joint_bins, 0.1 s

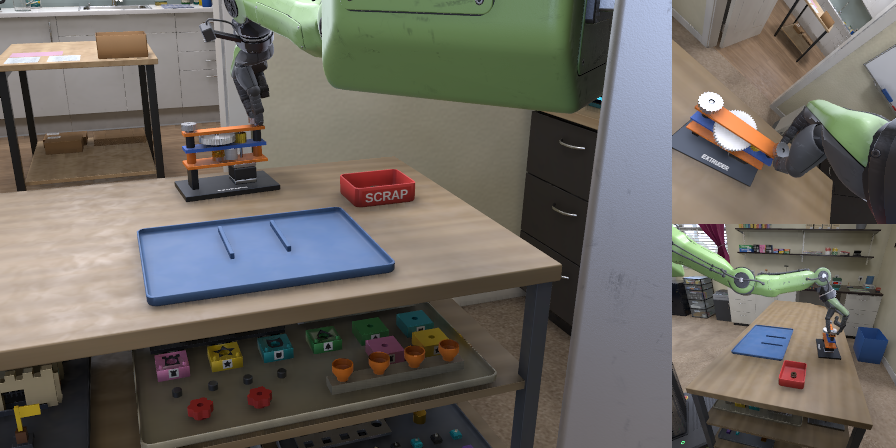R joints 53 28 43 -73 14, 647 -498 988, -19 -7 -98, 80 -59 -11, 10, tips 15 30 124, 16 66 125, 7 44 64, -10 42 57. Torso joints 785. Base. Camera -135 445 1245, 51 -78 -36, -84 -54 -1

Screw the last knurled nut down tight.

123 129 135 123 167 0 128 129 127 128 128 128 128 129 128 128 129 127 128 128 128 128
